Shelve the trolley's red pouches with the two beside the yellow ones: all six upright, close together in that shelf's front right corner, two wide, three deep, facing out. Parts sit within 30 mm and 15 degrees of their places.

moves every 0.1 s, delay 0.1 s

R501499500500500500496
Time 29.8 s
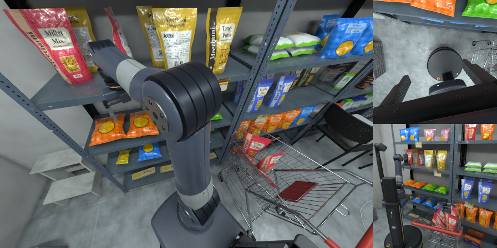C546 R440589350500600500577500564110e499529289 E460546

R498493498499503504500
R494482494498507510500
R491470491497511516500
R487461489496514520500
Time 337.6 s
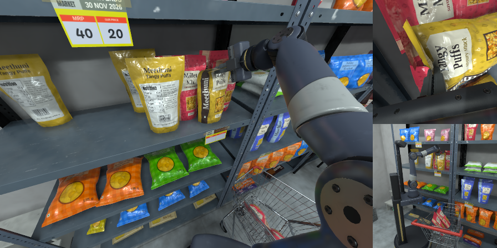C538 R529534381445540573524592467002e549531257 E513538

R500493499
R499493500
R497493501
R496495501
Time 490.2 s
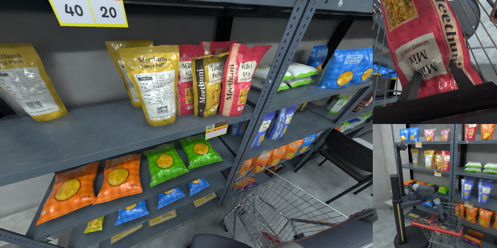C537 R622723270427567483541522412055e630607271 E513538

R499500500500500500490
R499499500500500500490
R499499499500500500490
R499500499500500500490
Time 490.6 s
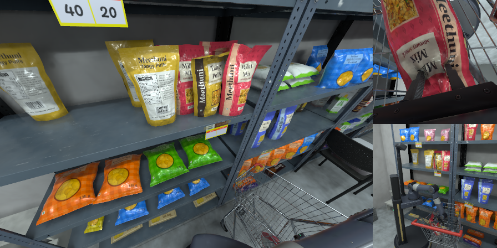C537 R623723270427567483541523412041e630607271 E513538

R499500500500499500490
R499500500500499500490
R498499499500500500490
R498499499500500500490
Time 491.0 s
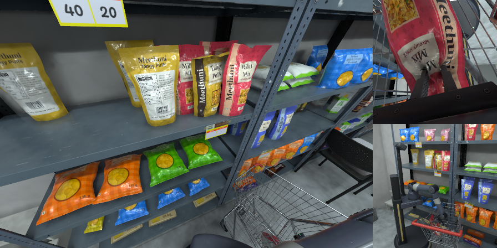C537 R623723270428567483542523412024e630607271 E513538

R499499500499500500490
R499500500499500500490
R498500499500500500494
R498499499500500500494
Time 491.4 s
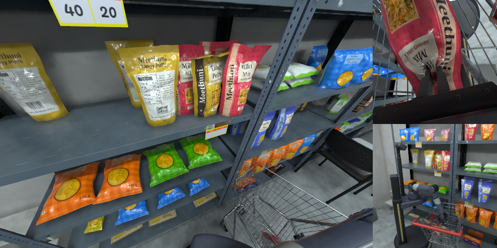C537 R623723270428567483541522412008e630607271 E513538

hold
hold
hold
hold
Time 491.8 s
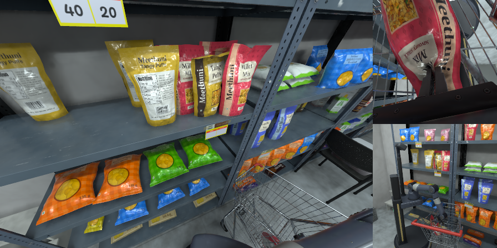C537 R622723270428567483541522412006e630607271 E513538

R499499500500500500490
hold
hold
hold
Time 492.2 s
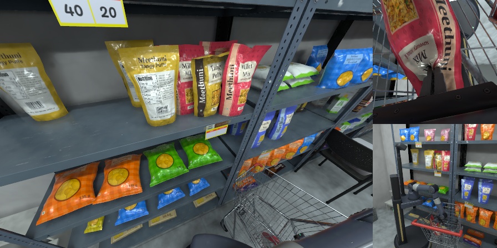C537 R623723270428567483541522412003e630607271 E513538

hold
hold
hold
R498500499
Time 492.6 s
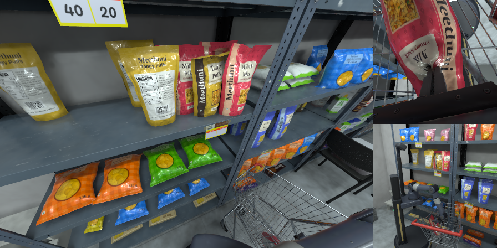C537 R623723270428567483541522412003e630607271 E513538

hold
hold
hold
hold
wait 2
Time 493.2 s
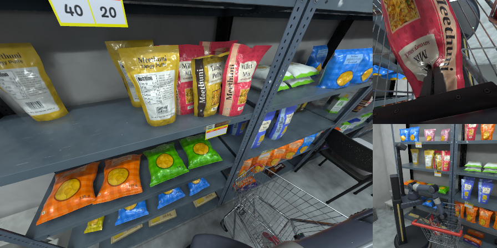C537 R623723270428567483541522412003e630607271 E513538

hold
hold
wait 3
R500497503497500500500
R501494506494500499500
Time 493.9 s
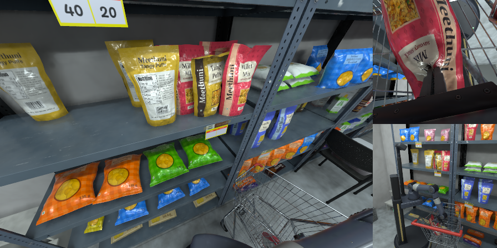C537 R623723270428567483541522412003e629607272 E513538

R501492509493501498500
R502492510493501497500
R502491512493500498500
R501489515493500498500
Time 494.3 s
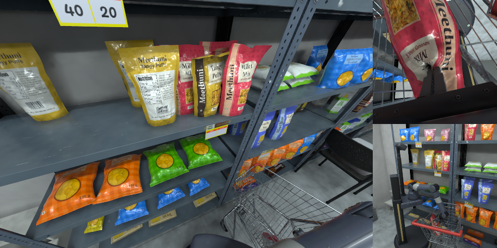C537 R624721273430567477541513410003e628605275 E513538

R499488516494501498500
R499488515494501499500
R499487512496501499500
R499485508498500499500
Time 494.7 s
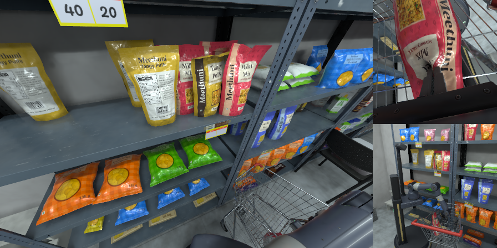C537 R624716281431566471540502409003e625602283 E513538

R499484504499500500500
R499485501
R499490500
hold
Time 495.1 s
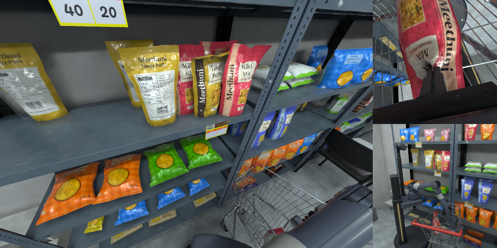C537 R624710282432567470540500408004e624598283 E513538

hold
hold
hold
hold
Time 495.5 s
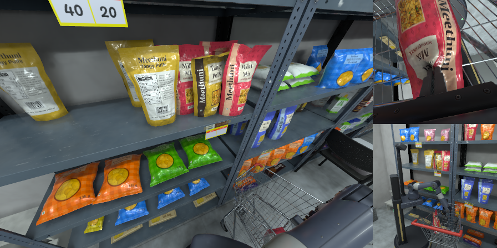C537 R624710283432566470540500408004e624598283 E513538

hold
hold
hold
hold
